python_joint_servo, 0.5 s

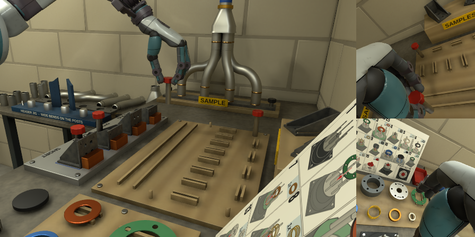R joints 137 57 -69 115 73 -106 68, 691 -276 322, 0 0 -100, 95 -32 0, 119, tips 21 -14 152, 30 130 154, 6 130 155. L joints 4 134 26 115 79 -56 86, 742 335 162, 1 0 -100, -91 -42 -1, 19, tips 21 -38 153, 34 -77 155, 9 -78 154. Torso joints 322. Base. Camera 1091 -311 295, -41 85 -33, 90 44 2
right.servo_j([2.385, 0.998, -1.197, 1.998, 1.272, -1.844, 1.194])
right.gripper.move(0.119)
right.move_thumb(0.021, -0.014, 0.152)
right.move_index(0.030, 0.130, 0.154)
right.move_middle(0.006, 0.130, 0.155)
left.servo_j([0.070, 2.333, 0.462, 2.010, 1.384, -0.969, 1.495])
left.gripper.move(0.019)
left.move_thumb(0.021, -0.038, 0.153)
left.move_index(0.034, -0.077, 0.155)
left.move_middle(0.009, -0.078, 0.154)
torso.move(0.322)
base.move(0.000, 0.000, 0.000)

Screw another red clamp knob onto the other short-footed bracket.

right.servo_j([2.385, 0.997, -1.197, 1.998, 1.271, -1.844, 1.194])
left.servo_j([-0.034, 2.373, 0.702, 2.183, 1.430, -1.402, 2.041])
left.gripper.move(0.004)
left.move_thumb(0.023, -0.062, 0.145)
left.move_index(0.032, -0.063, 0.151)
left.move_middle(0.008, -0.068, 0.150)
